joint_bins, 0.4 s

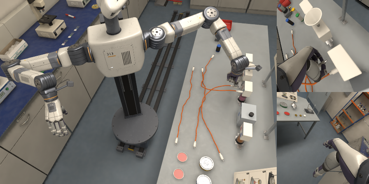R joints 107 88 -89 136 -104 78 -131, 421 -327 1116, 0 0 -100, 100 0 0, 96, tips 15 -12 123, 21 106 124, 4 106 125, -13 107 122, -28 104 102. L joints 74 105 -98 94 -99 73 -35, 293 671 895, 41 -14 -90, 78 -46 42, 2, tips 18 -34 106, 18 -57 108, 6 -45 63, -10 -43 56, -22 -42 51. Torso joints 727. Base. Camera 973 8 1928, -62 5 -78, 20 98 -10

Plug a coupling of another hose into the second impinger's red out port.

128 128 128 128 128 128 128 255 128 128 128 128 128 128 128 128 128 128 128 128 128 128 128 127 126 129 120 124 120 112 0 128 128 128 128 128 128 128 128 128 128 128 128 128 128 128 128 128 128 128
